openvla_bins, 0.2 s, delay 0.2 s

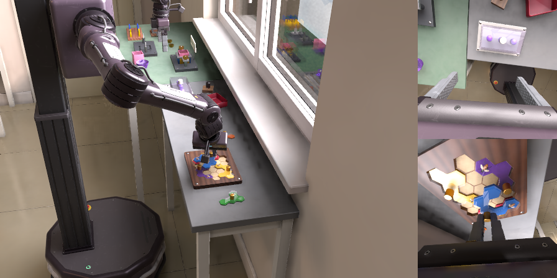R 8 47 1548, 4 43 90, -100 -5 6, 12. L -200 -412 1944, -1 84 54, 25 52 -82, 110. Base. Camera 936, 1 -84 -54

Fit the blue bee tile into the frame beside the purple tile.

128 133 131 128 128 128 0 128 128 128 128 128 128 255 128 128 128
